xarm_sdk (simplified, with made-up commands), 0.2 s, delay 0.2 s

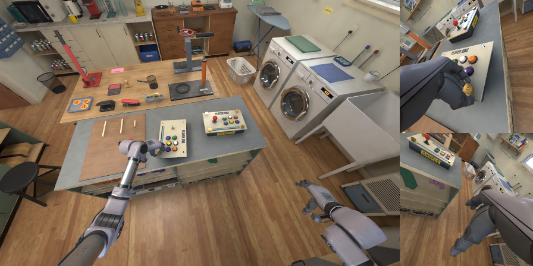R 398 -420 193, 0 0 -100, 100 0 0, 96, tips 15 -12 123, 26 105 124, 5 106 125, -16 106 122, -40 102 103. L 523 339 74, -2 0 -100, -85 53 1, 32, tips 15 -23 124, 23 -70 125, 5 -70 125, -11 -40 65, -27 -38 59. Base. Head 11 57. Camera 228 14 855, 53 11 -84, 20 -98 0
right.set_servo_cartesian([398.3, -420.2, 193.4, -179.9, 0.0, 90.0])
right.set_gripper_position(850)
right.move_thumb(15.0, -12.1, 123.1)
right.move_index(25.9, 105.4, 124.4)
right.move_middle(5.0, 106.3, 125.3)
right.move_ring(-16.1, 106.2, 121.7)
right.move_little(-39.7, 102.0, 103.2)
left.set_servo_cartesian([523.4, 338.7, 73.9, 179.2, -0.5, -122.0])
left.set_gripper_position(280)
left.move_thumb(15.0, -23.5, 124.3)
left.move_index(22.5, -70.0, 125.4)
left.move_middle(5.0, -70.2, 125.2)
left.move_ring(-11.3, -40.2, 64.9)
left.move_little(-27.1, -37.7, 58.8)
base.move(0.0, 0.0, 0.0)
head.move(11.4, 57.3)

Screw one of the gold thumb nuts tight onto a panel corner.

right.set_servo_cartesian([398.4, -420.5, 193.7, -180.0, 0.0, 90.0])
left.set_servo_cartesian([523.9, 338.8, 74.4, 180.0, -0.2, -72.1])
left.set_gripper_position(277)
left.move_thumb(15.2, -23.6, 124.3)
left.move_index(22.6, -69.8, 125.4)
left.move_middle(5.0, -70.0, 125.2)
left.move_ring(-11.4, -39.8, 65.8)
left.move_little(-27.2, -37.9, 59.5)
base.move(0.0, -0.1, 0.0)
head.move(11.3, 57.3)
